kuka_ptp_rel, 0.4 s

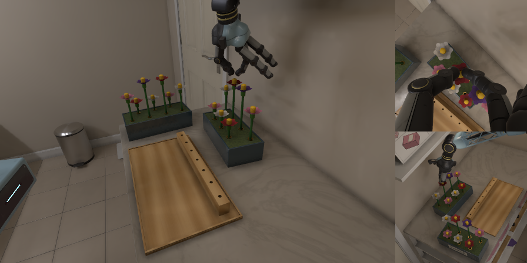R joints -22 35 11 77 0 47 69, 797 453 278, 25 28 -93, 78 -63 2, 3, tips 0 -15 176, 30 125 157, 0 11 178, -30 125 157. Torso joints 440. Camera 543 -266 479, 13 85 -51, 98 -18 -5

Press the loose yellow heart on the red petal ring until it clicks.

PTP_REL {A1 0.38, A2 -0.23, A3 0.08, A4 0.89, A5 0.14, A6 -0.62, A7 -0.37}
GRIP(0.0)
SET_thumb({thumb_x 0.0, thumb_y 1.7, thumb_z -0.4})
SET_index({index_x 0.0, index_y -1.5, index_z 1.6})
SET_middle({middle_x 0.0, middle_y -4.2, middle_z -1.6})
SET_ring({ring_x 0.0, ring_y -1.1, ring_z 1.2})
